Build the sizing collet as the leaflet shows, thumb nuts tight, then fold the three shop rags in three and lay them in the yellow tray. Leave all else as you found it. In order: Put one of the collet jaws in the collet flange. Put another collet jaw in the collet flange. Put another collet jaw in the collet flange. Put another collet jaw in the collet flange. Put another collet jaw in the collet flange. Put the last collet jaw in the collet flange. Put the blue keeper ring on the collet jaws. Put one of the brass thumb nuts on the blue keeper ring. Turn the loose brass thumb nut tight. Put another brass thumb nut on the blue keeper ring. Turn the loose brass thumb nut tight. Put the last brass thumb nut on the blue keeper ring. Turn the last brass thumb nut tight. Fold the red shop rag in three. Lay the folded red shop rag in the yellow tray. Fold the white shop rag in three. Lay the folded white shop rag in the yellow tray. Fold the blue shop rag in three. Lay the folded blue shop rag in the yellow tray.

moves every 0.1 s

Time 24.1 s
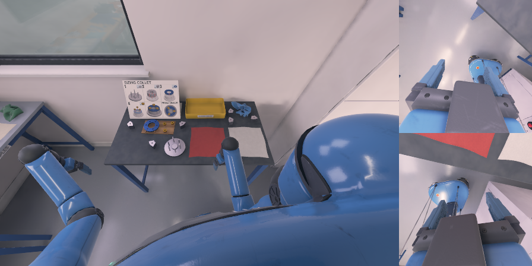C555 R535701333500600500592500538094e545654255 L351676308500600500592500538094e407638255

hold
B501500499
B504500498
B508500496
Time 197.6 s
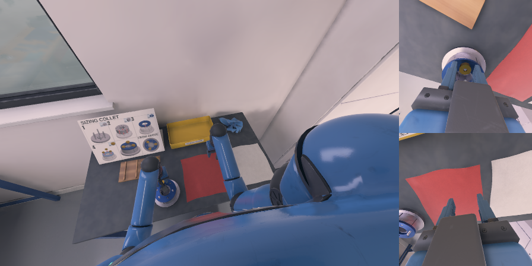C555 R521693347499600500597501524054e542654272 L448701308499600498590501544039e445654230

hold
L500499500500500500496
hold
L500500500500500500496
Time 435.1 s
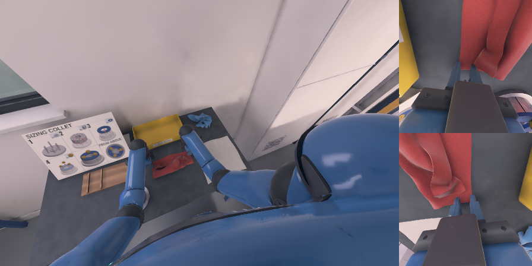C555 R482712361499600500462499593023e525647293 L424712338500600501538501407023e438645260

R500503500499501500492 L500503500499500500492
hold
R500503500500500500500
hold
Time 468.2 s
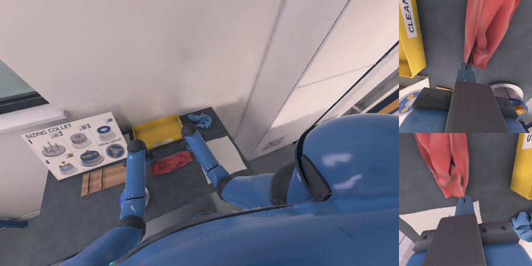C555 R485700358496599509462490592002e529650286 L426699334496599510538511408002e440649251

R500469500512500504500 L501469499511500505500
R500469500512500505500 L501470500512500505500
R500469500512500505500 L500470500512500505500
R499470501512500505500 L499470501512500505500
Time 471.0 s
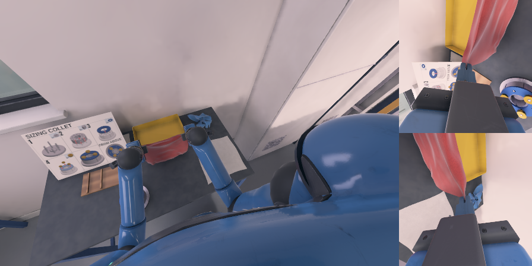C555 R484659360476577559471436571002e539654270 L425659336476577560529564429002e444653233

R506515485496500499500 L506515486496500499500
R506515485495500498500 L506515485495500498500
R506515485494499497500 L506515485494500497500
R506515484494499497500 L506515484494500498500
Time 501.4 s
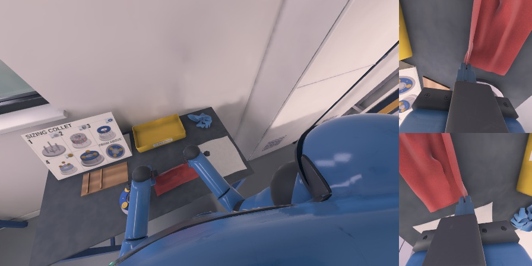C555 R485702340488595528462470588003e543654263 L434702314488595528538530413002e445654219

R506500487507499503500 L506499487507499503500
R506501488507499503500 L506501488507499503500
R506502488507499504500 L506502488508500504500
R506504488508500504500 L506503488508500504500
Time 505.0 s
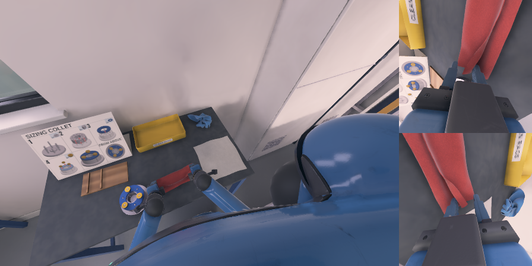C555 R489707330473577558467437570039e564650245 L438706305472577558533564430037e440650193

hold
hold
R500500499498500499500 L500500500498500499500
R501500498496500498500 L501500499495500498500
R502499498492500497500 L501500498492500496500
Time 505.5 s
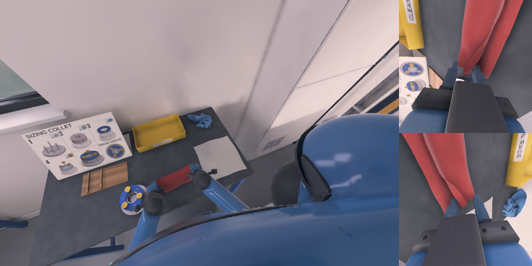C555 R489707330474579556466438571039e564651245 L438706305473579556533562429037e440650194

R502498497488500495500 L502499497488500494500
R502499496487500493500 L502499497486500493500
R502499496487500493500 L502499497487500494500
R502499496486500494500 L502500497487500494500
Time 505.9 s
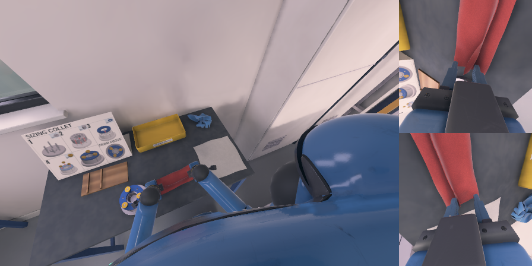C555 R490706328481589541462454581039e557652249 L439706304481589541538545419037e443652201

R502499496486500494500 L502500497486500493500
R502500496486500494500 L502500497486500493500
R501501497486500493500 L502500497486500494500
R502501497487500493500 L501501496486500494500
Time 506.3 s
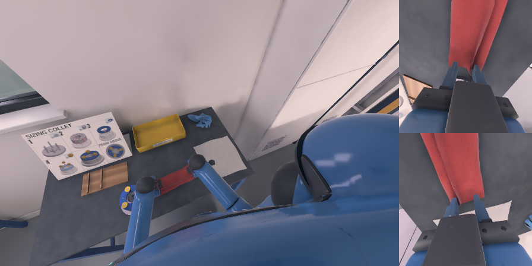C555 R491706327491598519458479589039e549654256 L440706302491598519542521411037e445654211

R502501495487500494500 L502502495487500494500
R503503493489500495500 L503503493489500495500
R503504491491500496500 L503504491491500496500
R504505490 L504504490495500498500
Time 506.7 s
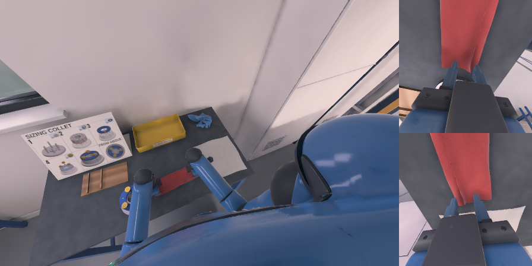C555 R492707323499600502457498590039e545654262 L441707299499600501542501409037e445654218

R504504490499500499500 L504504489498500499500
R505503489 L504504489
R504503489 L504503490
R504503489 L505502489
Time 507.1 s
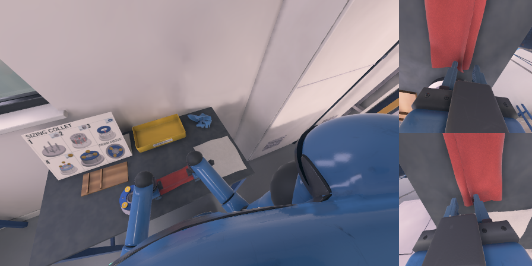C555 R494709319500600501457499590039e547654259 L443709295500600500542499409037e445654215

R504502490 L505502489
R505501490 L504501490
R505499490 L504499490
R504496490 L504496491
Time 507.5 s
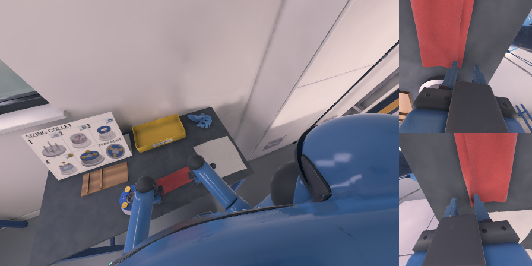C555 R496709315500600501457499590039e550654255 L445709290500600500542500409037e445654210

R504495490 L504494491
R503492493 L503491493
R502491495 L502490495
R501493496 L501493497
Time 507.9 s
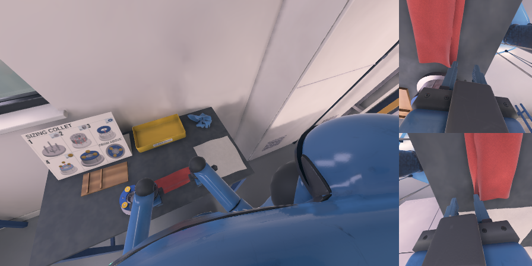C555 R497706311500600501457499590039e553654253 L446706287500600500542500409037e445653207

R501496498 L501496498
R500498499
R500499500
hold
hold
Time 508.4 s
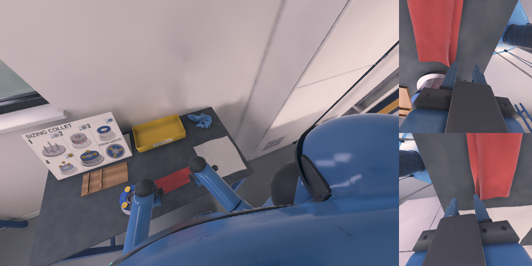C555 R498705311500600501457499590039e553654253 L447705286500600500542500409037e445653207

R500499500499503500508 L500499500500497500508
R499498501499506501500 L500499501500494500500
R499497502500510501500 L499498503501490499500
R499497503499514501500 L499497504501486499500
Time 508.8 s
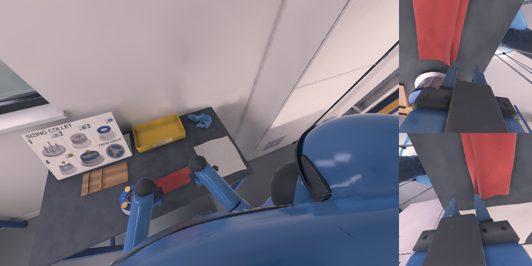C555 R497704311499600500466500594047e553654253 L446704287501600500550500414037e445653207

R499497503499515501500 L499496504501484499500
R499496504499516501500 L499496504501484498500
R499496504499516502500 L499496504500484498500
R499496503499516502500 L500496504500484499500
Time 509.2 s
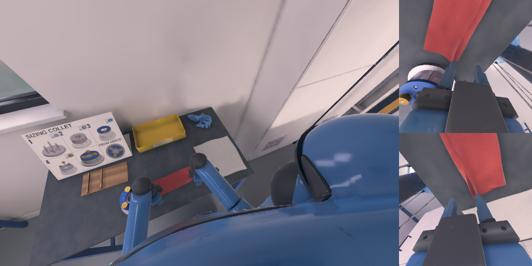C555 R497702313497600499490501599047e551654254 L446703288503600501570499429045e445654208

R499496503499516501500 L500496504501484499500
R499496503499515501500 L499496504501484498500
R499497503499515501500 L499496505501484498500
R499497504499516501500 L499497505501484499500
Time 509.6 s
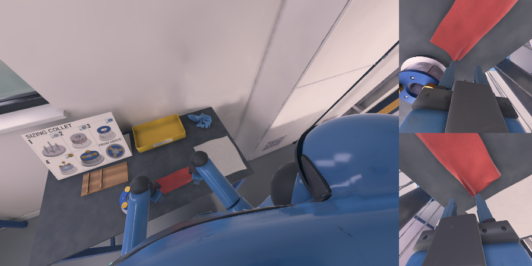C555 R496701314494600498514502599047e550654255 L446701290505600504586498449045e445654209

R499497504499516502500 L499498505501484499500
R498498504499516502500 L498498505500485499500
R498498505499516501500 L498498505500485499500
R498498507499515500500 L497498507500484499500
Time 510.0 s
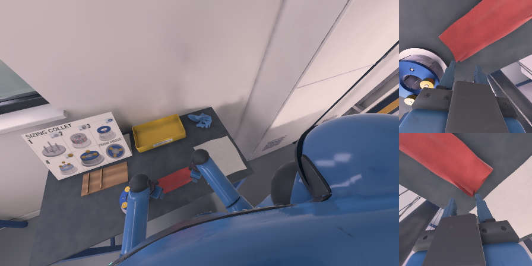C555 R495700316492600498538505592047e550654255 L445700293505600505596497471045e445654211

R498499507499515499500 L497499508499484499500
R497500508499516499500 L497500508499484499500
R496501508499516500500 L497501508499484499500
R497500508499516500500 L496501508499484499500
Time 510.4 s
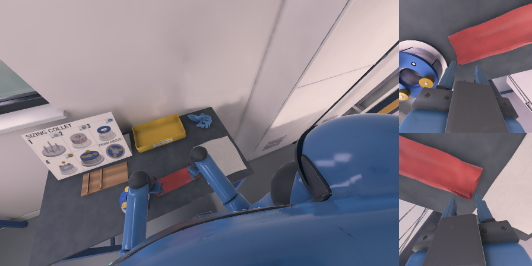C555 R494700319492600499557505582047e547654258 L444700296505600505600495493045e445654214

R497500508499516500500 L496500509499484499500
R497501508499516500500 L497500508499484499500
R497501507499515500500 L497501508500484499500
R497502506498515500500 L497502508500484499500
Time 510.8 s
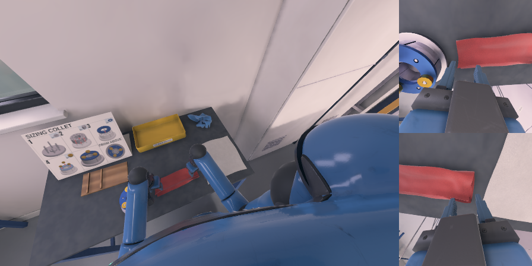C555 R493700323492600499577507563047e545654261 L442700300506600506598493521045e445654218

R497505506498516499500 L497505506498484499500
R498508506498515498500 L498508505497485499500
R499508503498511499500 L499508504498489499500
R499505502498506500500 L499505502499494500500
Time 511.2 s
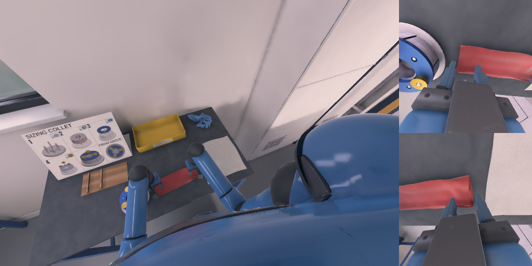C555 R492703325493600497589507544047e543654263 L441703303506600504590493542045e445654221

R500502501499503500500 L499502500499497500500
L500500499
R500500499
hold
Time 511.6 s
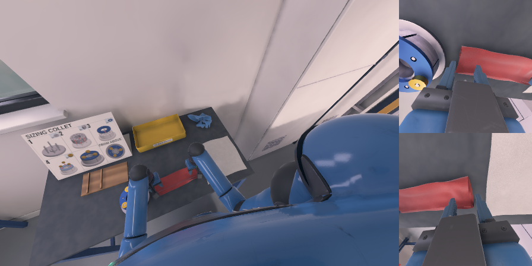C555 R492704326493600496591508542047e543654264 L441704303506600503589493545045e445654222

L500500500
R500501500 L500501500
R500503500 L500503500
R500505500 L501505500
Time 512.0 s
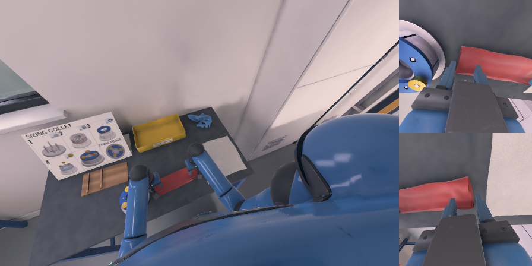C555 R492704326493600496590508542047e543654264 L441704303506600503589493545045e445654222

R500507499 L501507500
R500508499501499500500 L500508500
R500508500 L500508500501501499500
R500508500 L501508500
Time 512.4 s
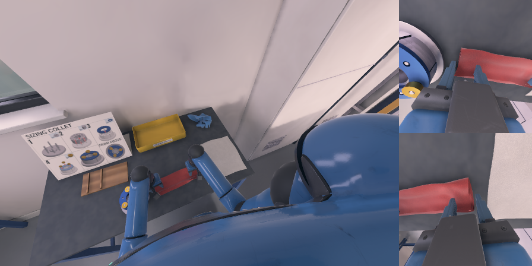C555 R492708325493600497590507543047e543654263 L441708303506600503589493544045e445654221

R499507500 L501508500
R500505500 L500506500
R500503500 L500503500
R500502500 L500501500
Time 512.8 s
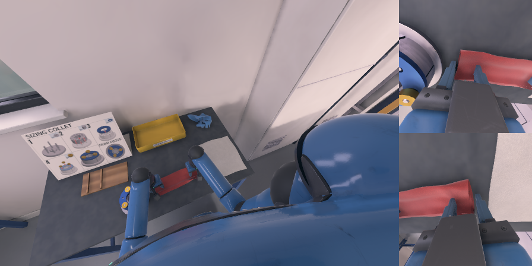C555 R492711325493600497590507543047e543654263 L441711303507600504590492544045e445654221

hold
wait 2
R500500500 L500500500
R500502500 L500502500
R500503500 L500503500
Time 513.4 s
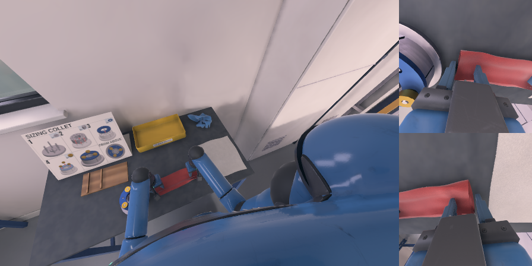C555 R492711326493600497590507543047e543654263 L441711303507600504590492544045e445654221

R500503499 L500503500
R499504499 L501504500
hold
hold
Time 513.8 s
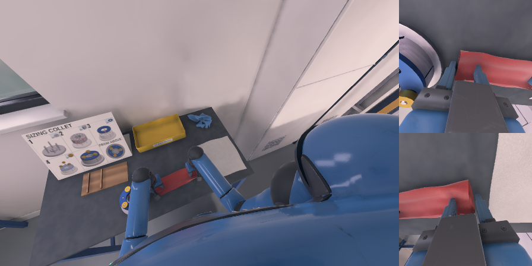C555 R491712326494600498590506543047e543654264 L441712303506600504590493544046e445654222

L500503500
hold
hold
R499503499499500501492 L501503501500500499492
R498503498 L503503501
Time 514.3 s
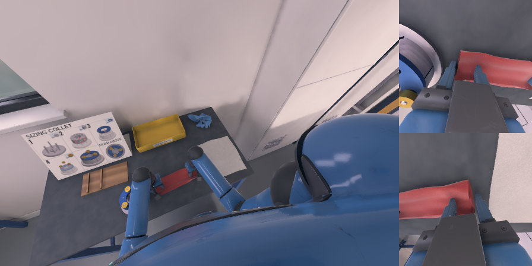C555 R491712326494600498590506543047e543654264 L441712303506600503590493544046e445654222

R496503498499500502500 L504503502501500498500
R495503497 L505502502
R494503497498500503500 L506502503502500497500
R495503497498500503492 L505502503501500497492
